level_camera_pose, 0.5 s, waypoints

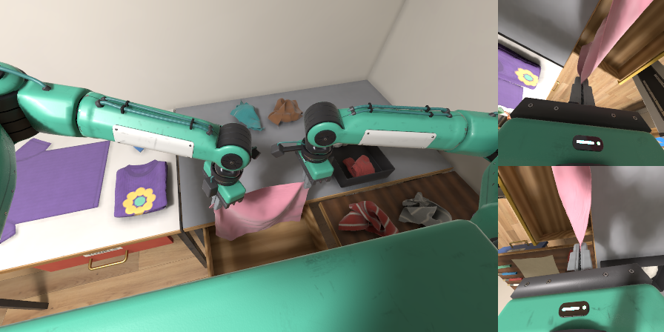R 162 514 313, 6 100 -6, -23 7 97, 2. L -84 514 250, -26 96 -11, 57 6 -82, 2. Base. Head -12 54. Camera 1507, 0 81 59, 100 0 0
R540628328506600494477507597002 L479628312474596489557506418002 B500500500 E500500

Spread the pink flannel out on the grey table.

R537631344506600494477507597003 L475631329477595480555496416003 E499500
